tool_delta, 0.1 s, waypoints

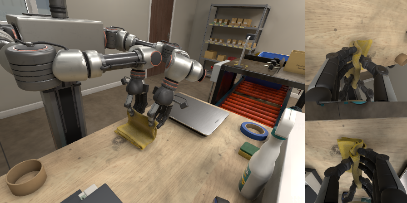R -50 357 573, -5 98 -19, 62 18 77, 8, tips 0 -13 146, 23 12 146, 0 13 148, -23 9 147. L 33 358 508, -29 94 -20, -59 -34 -73, 10, tips 0 14 146, 23 -7 146, 0 -14 147, -23 -9 147. Camera 445, 4 46 89, 100 -8 0

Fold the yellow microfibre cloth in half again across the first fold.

R498463481473502502492t500505498i500500500m500496498r500499499 L500538486515501499490t500497499i500500500m500502499r500501499
